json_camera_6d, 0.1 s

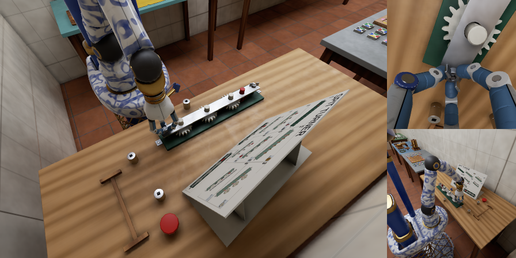R -100 -5 635, 4 57 82, 43 73 -53, 13, tips 0 -13 147, 14 8 147, -13 7 147. Base. Camera 1423, -5 -57 -82
{"arm": {"position": [-0.100, -0.005, 0.635], "rotation": [0.903, -0.374, 0.212, 0.428, 0.733, -0.529], "gripper": 0.013, "thumb": [0.000, -0.013, 0.147], "index": [0.014, 0.008, 0.147], "middle": [-0.013, 0.007, 0.147]}, "base": [0.000, 0.000, 0.000]}

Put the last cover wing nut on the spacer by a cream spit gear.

{"arm": {"position": [-0.099, -0.004, 0.634], "rotation": [0.902, -0.375, 0.213, 0.429, 0.732, -0.530], "gripper": 0.011, "thumb": [0.000, -0.013, 0.146], "index": [0.015, 0.008, 0.147], "middle": [-0.013, 0.008, 0.147]}, "base": [0.000, 0.000, 0.000]}
